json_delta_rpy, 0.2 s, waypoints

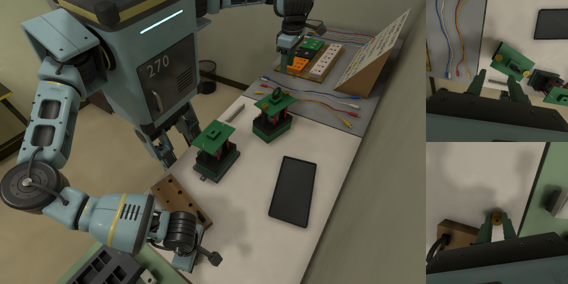R 445 -381 16, 0 -1 -100, 35 -93 1, 21. L 389 271 283, 1 0 -100, 1 -100 0, 48. Base. Camera 652 -450 731, -45 48 -75, 80 60 -10

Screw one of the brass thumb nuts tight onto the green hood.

{"right": {"position": {"x": -0.4, "y": 0.5, "z": 6.5}, "rotation": {"roll": 0.0, "pitch": 0.0, "yaw": 0.2}, "grip": 0.00}, "left": {"position": {"x": -0.2, "y": 0.0, "z": 0.1}}}
